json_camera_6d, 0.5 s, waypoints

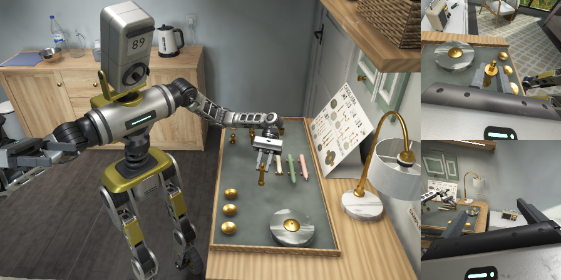R -374 35 785, 100 5 -5, -6 26 -97, 110. L 200 108 1219, -29 89 -36, -93 -17 32, 25. Base. Camera 983, -6 -81 -58
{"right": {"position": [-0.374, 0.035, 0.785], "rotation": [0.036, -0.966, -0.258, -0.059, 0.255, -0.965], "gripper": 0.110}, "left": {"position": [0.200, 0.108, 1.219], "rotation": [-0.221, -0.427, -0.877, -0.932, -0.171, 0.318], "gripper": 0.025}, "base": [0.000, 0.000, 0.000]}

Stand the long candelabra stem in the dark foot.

{"right": {"position": [-0.374, 0.035, 0.785], "rotation": [0.036, -0.966, -0.258, -0.058, 0.255, -0.965], "gripper": 0.110}, "left": {"position": [0.281, 0.184, 1.114], "rotation": [-0.221, -0.428, -0.876, -0.936, -0.161, 0.315], "gripper": 0.000}, "base": [0.000, 0.000, 0.000]}
